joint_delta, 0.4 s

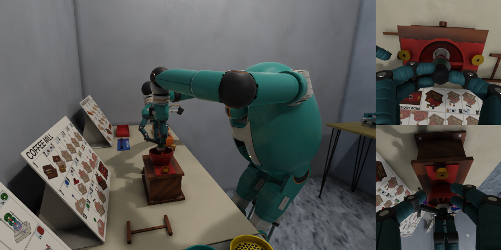R joints 82 48 -50 96 95 -68 -121, 516 2 176, 1 61 -79, -100 0 0, 38, tips 0 -28 145, 12 27 146, -12 27 146. L joints 100 52 -67 97 -88 91 157, 507 100 186, 1 -5 -100, 0 100 -5, 16, tips 0 21 129, 12 -12 131, -12 -12 131. Torso joints 429. Base. Camera 632 866 442, -28 -93 -24, -96 28 2

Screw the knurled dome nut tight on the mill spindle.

R500500500500500500500499t500501500i500500500m500499500 L499492504485507514212485t500478487i500517490m500517490 B500500500
